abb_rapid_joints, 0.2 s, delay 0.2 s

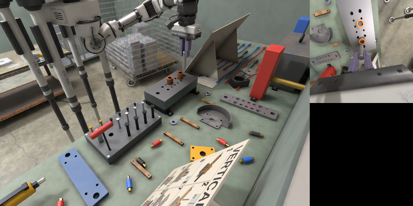R joints -59 107 73 99 71 103 60, 717 58 1043, 0 0 -100, -97 25 0, 15. Torso joints 577. Base. Camera 964 -620 1343, -41 67 -62, 87 48 -5
MoveAbsJ [-59.2,106.9,73.3,98.6,70.6,103.2,60.3], vmax, fine, tool0;
g_MoveTo 15.3;
Set_torso [577.3];
Set_base [0.0,0.0,0.0];

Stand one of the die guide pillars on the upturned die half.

MoveAbsJ [-62.6,104.0,75.3,100.1,73.8,101.5,63.5], vmax, fine, tool0;
g_MoveTo 10.1;
